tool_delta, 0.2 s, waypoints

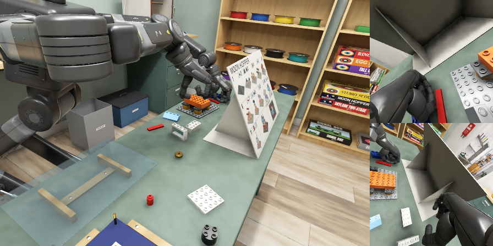R 60 277 658, 0 100 -1, 99 0 17, 24, tips 17 19 106, 16 74 108, 6 43 74, -10 40 66, -22 39 59. L 210 417 979, 0 100 -1, -89 0 45, 0, tips 18 -39 106, 19 -50 107, 6 -45 65, -10 -42 58, -22 -40 53. Base. Camera 1173, 4 49 87, 100 -8 0

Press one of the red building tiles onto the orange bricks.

R500499499500500500499t500500500i500500500m500500499r500500500l501500499 L499500497500500500500t501495498i501502499m500500500r500500500l500499499
